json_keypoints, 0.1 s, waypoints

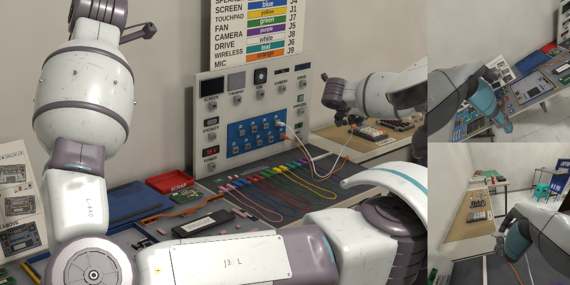R 877 -680 140, 51 -26 -82, -44 -90 1, 0, tips 24 46 132, 26 78 135, 9 56 78. L 608 461 482, 0 0 -100, -100 0 0, 119, tips 21 14 152, 30 -130 154, 6 -130 154. Base. Camera -397 959 887, 72 -58 -38, -63 -78 1
{"right": {"points": [816.0, -648.5, 238.3, 881.9, -670.9, 140.0, 872.9, -689.2, 140.3], "thumb": [23.8, 46.2, 132.2], "index": [26.2, 77.6, 134.9], "middle": [9.0, 56.2, 78.2]}, "left": {"points": [608.4, 460.6, 602.3, 538.9, 460.5, 482.3, 677.9, 460.5, 482.3], "thumb": [21.5, 13.7, 151.9], "index": [29.9, -129.7, 153.6], "middle": [5.8, -130.2, 154.5]}, "base": [0.0, 0.0, 0.000]}

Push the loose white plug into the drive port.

{"right": {"points": [813.4, -639.9, 303.9, 881.8, -650.1, 205.4, 876.2, -669.3, 205.4], "thumb": [27.1, 63.0, 123.1], "index": [29.6, 59.6, 125.8], "middle": [9.0, 56.3, 78.1]}, "left": {"points": [608.8, 460.6, 602.2, 539.4, 460.7, 482.1, 678.4, 460.7, 482.2]}, "base": [0.0, -0.1, 0.000]}
